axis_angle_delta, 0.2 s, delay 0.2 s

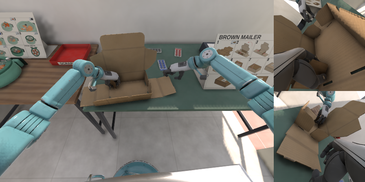R 605 -257 41, 18 10 -98, 29 94 15, 24, tips 16 20 106, 17 74 107, 6 44 75. L 597 98 16, 17 6 -98, -37 93 -1, 0, tips 17 -38 122, 23 -54 118, 4 -50 112. Base. Camera 164 -7 510, 60 -6 -80, -9 -100 0

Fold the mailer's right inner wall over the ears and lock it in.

right position: 0.3 0.4 -4.8; rotation: -0.16 0.09 -0.98 7.1; gripper: 2.4; thumb: 0.0 0.1 0.0; index: -0.1 -0.1 0.1; middle: 0.0 0.0 0.0
left position: 0.0 0.2 -1.8; rotation: 0.17 0.96 -0.20 0.5; thumb: -0.1 -0.4 -0.1; index: -0.1 0.3 -0.1; middle: 0.0 0.1 0.0
base: 0.0 0.0 0.0
